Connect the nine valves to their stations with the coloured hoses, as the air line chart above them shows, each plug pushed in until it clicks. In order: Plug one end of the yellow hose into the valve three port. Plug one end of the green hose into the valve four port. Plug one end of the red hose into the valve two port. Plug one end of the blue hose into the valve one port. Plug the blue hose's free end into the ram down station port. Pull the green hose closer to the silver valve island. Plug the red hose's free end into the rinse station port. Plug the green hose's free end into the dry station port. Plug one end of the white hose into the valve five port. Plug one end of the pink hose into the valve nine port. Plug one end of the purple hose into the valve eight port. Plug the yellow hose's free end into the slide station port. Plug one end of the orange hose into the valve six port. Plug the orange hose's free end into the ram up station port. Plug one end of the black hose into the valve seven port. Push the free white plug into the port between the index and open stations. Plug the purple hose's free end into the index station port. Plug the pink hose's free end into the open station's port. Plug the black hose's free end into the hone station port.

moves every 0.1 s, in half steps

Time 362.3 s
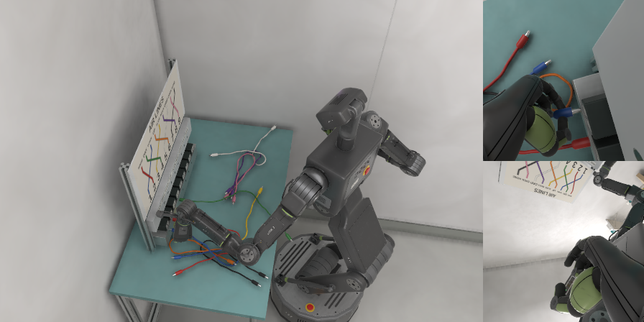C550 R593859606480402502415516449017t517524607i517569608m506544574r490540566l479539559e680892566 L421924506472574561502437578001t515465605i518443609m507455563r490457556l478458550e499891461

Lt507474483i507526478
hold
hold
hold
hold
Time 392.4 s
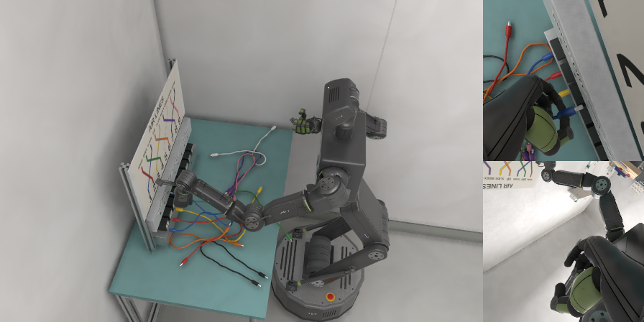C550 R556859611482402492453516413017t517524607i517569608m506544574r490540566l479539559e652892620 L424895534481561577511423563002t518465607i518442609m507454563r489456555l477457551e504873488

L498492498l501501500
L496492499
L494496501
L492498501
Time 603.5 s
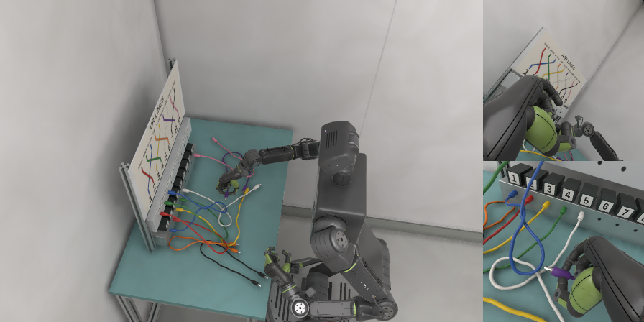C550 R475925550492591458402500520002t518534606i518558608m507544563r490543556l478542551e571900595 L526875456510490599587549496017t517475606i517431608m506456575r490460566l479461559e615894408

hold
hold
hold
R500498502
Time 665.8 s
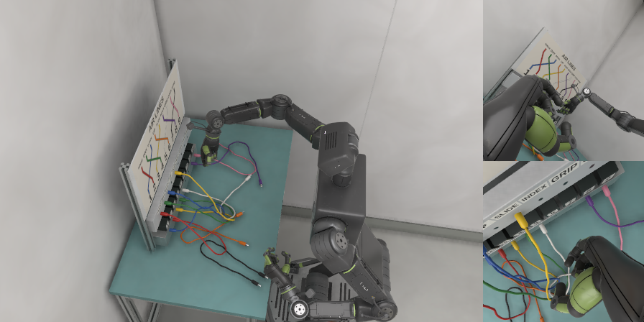C550 R456886560505562421467575557016t517525606i517569608m506543574r490540566l479539559e536842608 L525875455510490599587549496017t517475606i517431608m506456575r490460566l479461559e615894408

R581490463495436497500
R568492451494436501500
R560494438492434503500
R550498430491434506500
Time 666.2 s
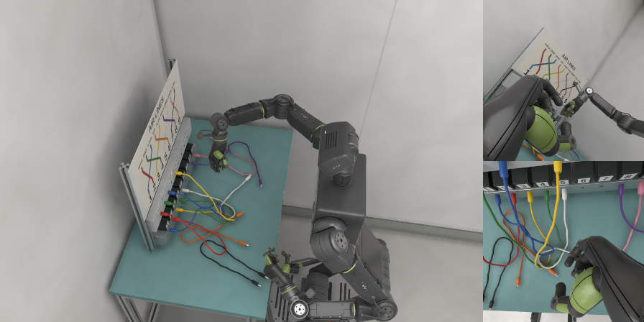C550 R473884550541559430444577532016t517525606i517569608m506543574r490540566l479539559e537844609 L525875455510490599587549496017t517475606i517431608m506456575r490460566l479461559e615894408

R541502423489436508500e471506477
R532502419488438512500e466510470
R525504414487440517500e463518464
R520508411485442517500e462518460
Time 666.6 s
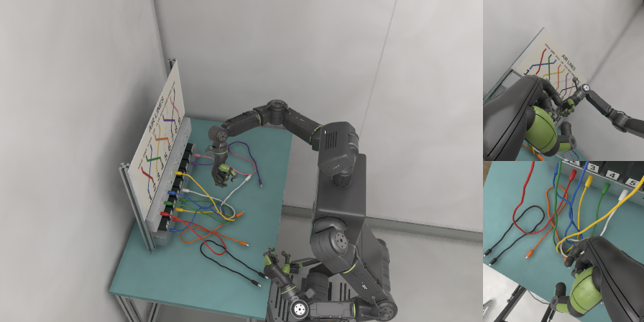C550 R481885534565559451431572495016t517525606i517569608m506543574r490540566l479539559e530846602 L525875455510490599587549496017t517475606i517431608m506456575r490460566l479461559e615893408

R518514409483444519500
R516516408484446521500
R515524408484446521500
R516538410484448521500
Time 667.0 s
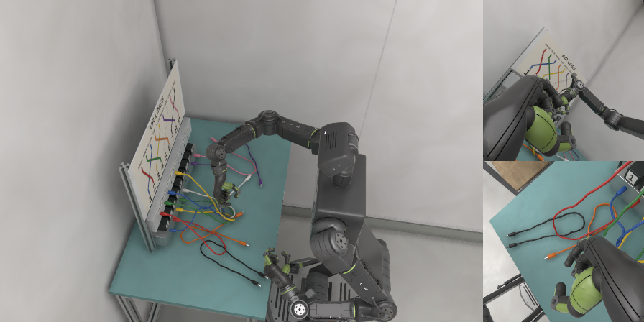C550 R485889517572563471431561462016t517525606i517569608m506543574r490540566l479539559e521852591 L525875455510490599587549496017t517475606i517431608m506456575r490460566l479461559e615894408

R515552416484450523500
R512572435488454523500
R508588454491460520500e488540455
R505590473495466519500
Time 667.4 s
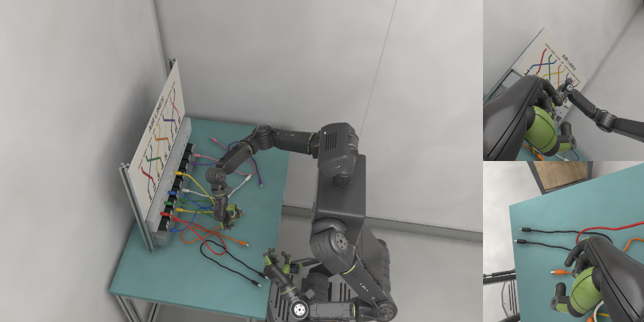C550 R487905500568573492444544430016t517525606i517569608m506543574r490540566l479539559e517861579 L525875454510490599587549496017t517475606i517431608m506456575r490460566l479461559e615894408

R504584487499470518500
R503572493501476516500
R501560496500480512500
R502546498500484510500
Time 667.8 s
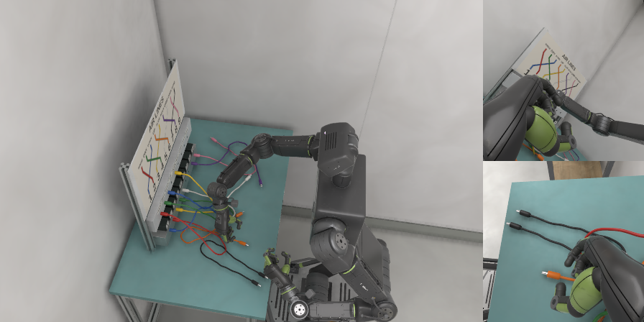C550 R487921498560580504453539421016t517525606i517569608m506543574r490540566l479539559e516868574 L525875454510490599587549496017t517475606i517431608m506456575r490460566l479461559e615894408

R502536500501488508500
R502518502501494506500
hold
R500498502
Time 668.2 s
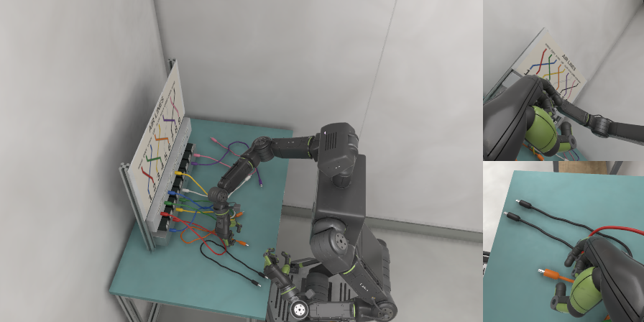C550 R487927498556583509458537417016t517525606i517569608m506543574r490540566l479539559e517870572 L525875454510490599587549496017t517475606i517431608m506456575r490460566l479461559e615894408

R500496502500500500500
hold
R502498500498500500500
R504504499492500503500
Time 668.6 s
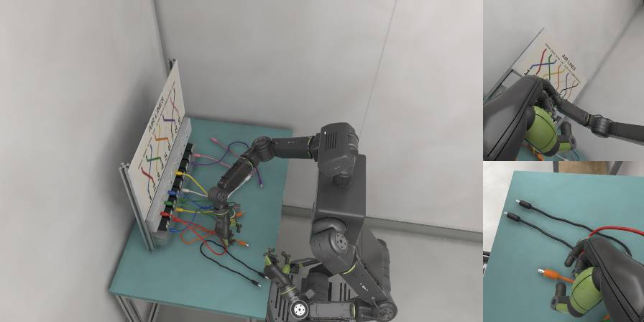C550 R487927498556583509458537417016t517525606i517569608m506543574r490540566l479539559e517870572 L525875454510490599587549496017t517475606i517431608m506456575r490460566l479461559e615894408

R508510501485498509500
R513514502476498513500
R516516499470498514500e536530540
R516522499468498516500
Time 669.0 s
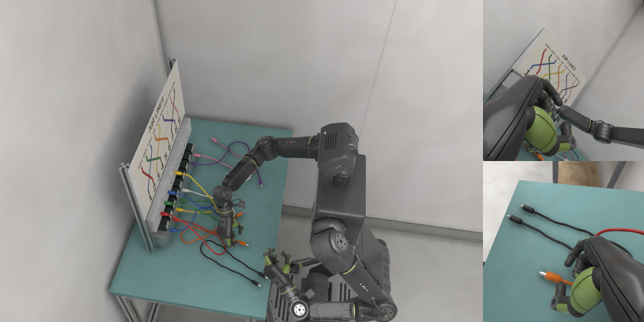C550 R488930497550587498457523413016t517525606i517569608m506543574r490540566l479539559e522875579 L525875454510490599587549496017t517475606i517431608m506456575r490460566l479461559e615894408

R516526499468498516500
R512528498477500510500
R506528499487500505500
R502522500494500503500
